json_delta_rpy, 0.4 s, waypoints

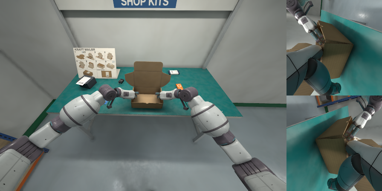R 736 -172 851, 72 -3 -69, 1 100 -3, 44, tips 21 28 153, 30 93 155, 6 92 155. L 742 107 854, 73 0 -69, 3 100 3, 44, tips 21 -28 153, 30 -92 155, 5 -92 155. Base. Head 0 48. Camera 188 0 1455, 67 0 -74, 0 -100 0

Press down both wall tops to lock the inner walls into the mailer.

{"right": {"position": {"x": 2.0, "y": -4.0, "z": -12.0}, "rotation": {"roll": -0.1, "pitch": 0.6, "yaw": -0.1}, "grip": 0.22, "thumb": {"thumb_x": 0.1, "thumb_y": 0.1, "thumb_z": 0.0}, "index": {"index_x": -0.2, "index_y": -18.9, "index_z": -3.5}, "middle": {"middle_x": -0.2, "middle_y": -13.4, "middle_z": -4.0}}, "left": {"position": {"x": 2.0, "y": 4.0, "z": -12.0}, "rotation": {"roll": 0.5, "pitch": -0.2, "yaw": 0.5}, "grip": 0.22, "thumb": {"thumb_x": 0.1, "thumb_y": 0.2, "thumb_z": 0.0}, "index": {"index_x": -0.8, "index_y": 19.3, "index_z": -4.1}, "middle": {"middle_x": 0.7, "middle_y": 12.2, "middle_z": -3.2}}, "base": {"forward": -0.1, "left": 0.1, "turn_left": 0.0}, "head": {"pan": 0.0, "tilt": -0.1}}
